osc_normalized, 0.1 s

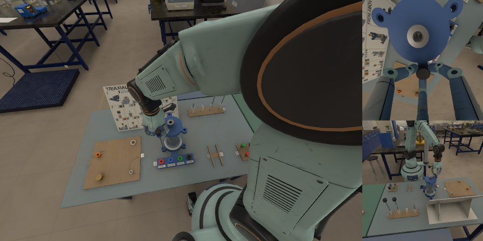R 334 259 229, -1 0 -100, -99 11 1, 24, tips 0 -19 146, 19 10 146, -18 10 147. Base. Camera 41 198 718, 56 -9 -82, -16 -99 0

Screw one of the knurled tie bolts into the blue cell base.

[0.000, 0.000, 0.000, 0.000, 0.000, -0.160, 0.88, 0.000, 0.000, 0.000, 0.000, 0.000, 0.000, 0.000, 0.000, 0.000, 0.000, 0.000, 0.000]
